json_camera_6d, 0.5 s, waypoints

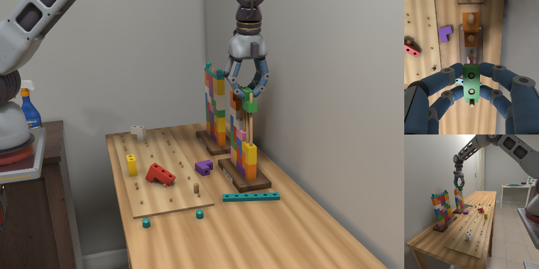R 112 -115 1132, 0 88 47, 96 -14 24, 18, tips 19 -17 146, 18 17 146, -18 17 146, -18 -17 146. Camera 1386, -4 -94 -35
{"arm": {"position": [0.112, -0.115, 1.132], "rotation": [-0.280, -0.451, 0.848, 0.960, -0.136, 0.245], "gripper": 0.018, "thumb": [0.019, -0.017, 0.146], "index": [0.018, 0.017, 0.146], "middle": [-0.018, 0.017, 0.146], "ring": [-0.018, -0.017, 0.146]}}

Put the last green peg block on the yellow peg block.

{"arm": {"position": [0.116, -0.052, 1.155], "rotation": [-0.279, -0.451, 0.848, 0.960, -0.136, 0.244], "gripper": 0.003, "thumb": [0.019, -0.006, 0.142], "index": [0.018, 0.000, 0.140], "middle": [-0.018, 0.002, 0.140], "ring": [-0.018, -0.002, 0.140]}}
